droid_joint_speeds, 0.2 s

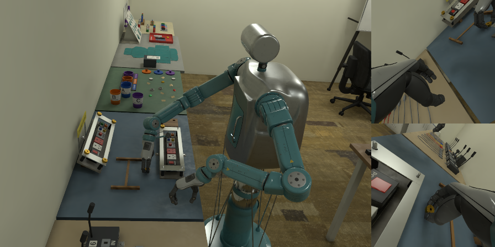R joints 59 5 -71 49 80 -47 -46, 529 24 17, 0 0 -100, 26 97 0, 18, tips 15 30 125, 24 64 126, 6 63 126. L joints -16 66 0 130 34 -59 43, 381 359 122, 0 0 -100, -100 0 0, 46, tips 15 -16 124, 21 -77 126, 4 -78 125. Torso joints 348. Base. Camera 526 1341 1023, -11 -87 -49, -99 7 9

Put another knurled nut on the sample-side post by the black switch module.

[0.11, 0.14, 0.00, 0.35, -0.04, -0.20, 0.19, 0.97, 0.000, 0.000, 0.000, 0.000, 0.000, 0.000, 0.000, 0.000, 0.000, 0.00, 0.00, 0.00, 0.00, 0.00, 0.00, 0.00, 0.51, 0.000, 0.000, 0.000, 0.000, 0.000, 0.000, 0.000, 0.000, 0.000, 0.000, 0.000, 0.000, 0.00]
